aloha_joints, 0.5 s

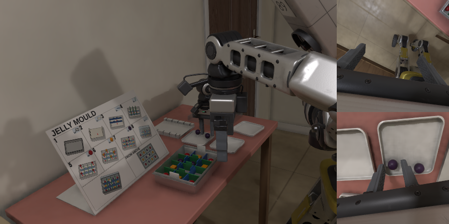R joints 79 61 -92 98 -97 79 -42, 444 -313 34, 0 0 -100, 99 -17 0, 34. L joints -4 119 34 124 -50 95 -134, 288 282 315, 0 0 -100, 0 -100 0, 110. Torso joints 405. Base. Camera 211 890 647, 29 -88 -38, -96 -28 -8
[-0.075, 2.082, 0.598, 2.162, -0.868, 1.654, -2.343, 1.00, 1.376, 1.056, -1.611, 1.707, -1.696, 1.380, -0.738, 0.31, 0.405, 0.000, 0.000, 0.000]

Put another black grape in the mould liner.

[-0.075, 2.082, 0.598, 2.162, -0.868, 1.654, -2.343, 1.00, 1.361, 1.051, -1.615, 1.698, -1.705, 1.364, -0.739, 0.17, 0.405, 0.000, 0.000, 0.000]
